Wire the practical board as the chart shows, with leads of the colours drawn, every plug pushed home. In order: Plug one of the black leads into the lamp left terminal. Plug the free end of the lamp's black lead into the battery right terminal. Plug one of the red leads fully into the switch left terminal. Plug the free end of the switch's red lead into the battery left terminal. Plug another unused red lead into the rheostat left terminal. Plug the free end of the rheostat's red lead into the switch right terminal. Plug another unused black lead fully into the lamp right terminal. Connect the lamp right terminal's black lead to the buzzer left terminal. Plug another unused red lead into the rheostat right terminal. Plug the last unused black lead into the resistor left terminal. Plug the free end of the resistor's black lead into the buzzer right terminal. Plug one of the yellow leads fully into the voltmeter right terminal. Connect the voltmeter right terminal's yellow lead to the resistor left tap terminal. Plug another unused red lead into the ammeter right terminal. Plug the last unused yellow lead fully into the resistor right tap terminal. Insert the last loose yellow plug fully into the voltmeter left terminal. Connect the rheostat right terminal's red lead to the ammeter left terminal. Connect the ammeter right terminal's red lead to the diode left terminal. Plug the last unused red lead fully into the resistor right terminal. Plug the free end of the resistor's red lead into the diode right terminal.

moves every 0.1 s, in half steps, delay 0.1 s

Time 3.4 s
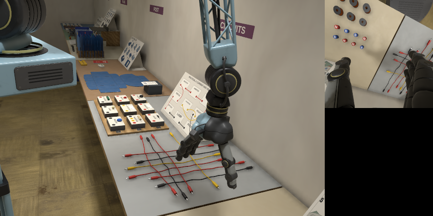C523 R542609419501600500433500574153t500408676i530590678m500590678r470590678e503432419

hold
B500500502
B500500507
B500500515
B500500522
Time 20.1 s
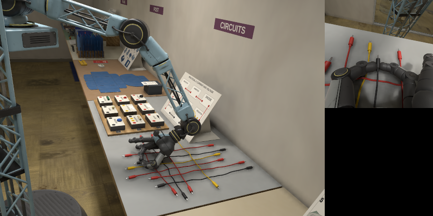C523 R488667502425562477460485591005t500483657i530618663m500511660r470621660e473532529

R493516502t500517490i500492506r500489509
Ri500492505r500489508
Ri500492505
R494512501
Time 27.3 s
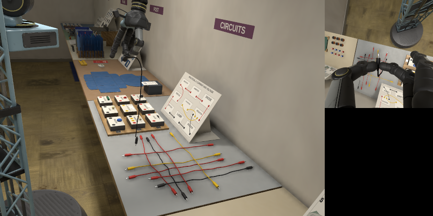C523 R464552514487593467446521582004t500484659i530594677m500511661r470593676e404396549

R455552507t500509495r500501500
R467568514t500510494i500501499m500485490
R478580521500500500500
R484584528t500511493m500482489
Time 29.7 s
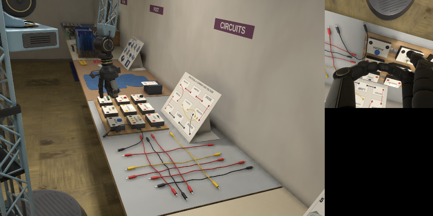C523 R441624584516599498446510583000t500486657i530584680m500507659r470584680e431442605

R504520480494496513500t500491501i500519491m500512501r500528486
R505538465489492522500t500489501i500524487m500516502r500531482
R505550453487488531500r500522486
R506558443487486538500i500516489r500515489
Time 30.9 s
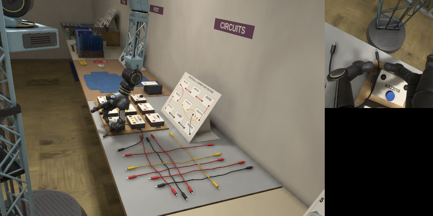C523 R442655559462590477429488570024t500475658i530625657m500523661r470623659e466478573

hold
hold
hold
R500500500
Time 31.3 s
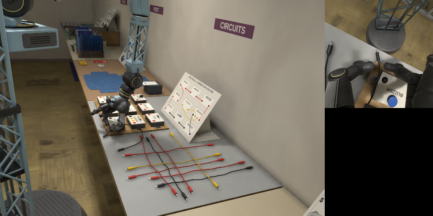C523 R442656559462590477429488570024t500476658i530625657m500523661r470623659e466479573

R498502499
R495510496500498500500
R491520492
R485532490499498502500
R482540488
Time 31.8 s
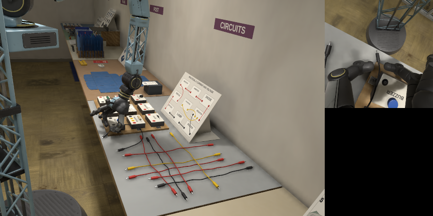C523 R440659558462590476429488569024t500476658i530625657m500523661r470623659e467483574

R483540489500498500500
R489534491
R495524496
R498514499
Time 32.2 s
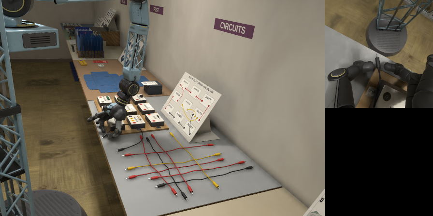C523 R437667556462589476428488568024t500476658i530625657m500523661r470623659e468491575

R500506500
hold
hold
R499506502t500499502
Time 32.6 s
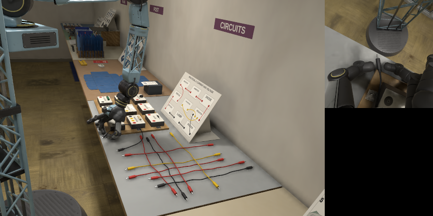C523 R437668555462589476428488569023t500477657i530625657m500523661r470623659e468491575

R499508502
R500510503
Rt500498503
hold
Rt500497504
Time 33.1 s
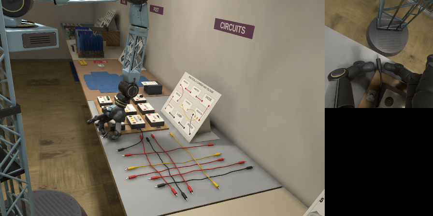C523 R438668555463590475428489569022t500478656i530625657m500523661r470623659e467491576

Rt500498503m500498499r500502498
Rt500502502m500494499
Rm500495500
Rt500502502m500495500
Rt500502502m500495500
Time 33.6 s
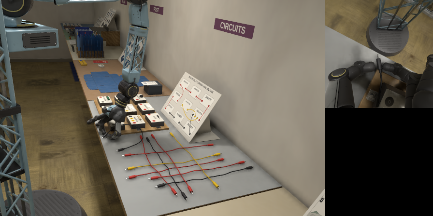C523 R438668555463590475428489569016t500479656i530625657m500518660r470622659e467491576

Rm500495500
R497506503t500502502m500495500
Rt500502502m500498500
Rt500500501i500499501m500495497r500502498
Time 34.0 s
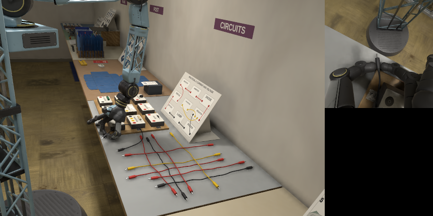C523 R438668555463590476428489569009t500481656i530625657m500514661r470622659e467491575

Rt500506497i500494505m500486491r500499501
Rt500511494i500493506m500478485r500495504
Rt500512494i500492506m500477485r500492506
Rt500513494i500492506m500477486r500491507
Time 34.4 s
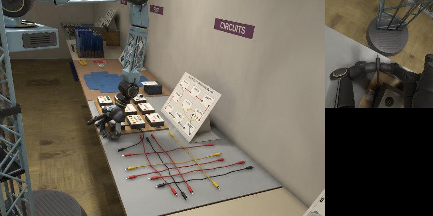C523 R438668555463589476428489568006t500482655i530619661m500511658r470619662e468491575

Ri500492506r500492506
Ri500492505r500492506
Ri500492505
Ri500492505r500492506
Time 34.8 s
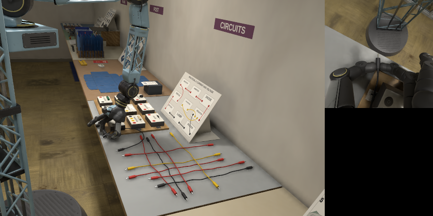C523 R437668556462589476428488568005t500482655i530609668m500511659r470616665e468491574

Ri500492505
Ri500492505
Ri500493504
R500506500
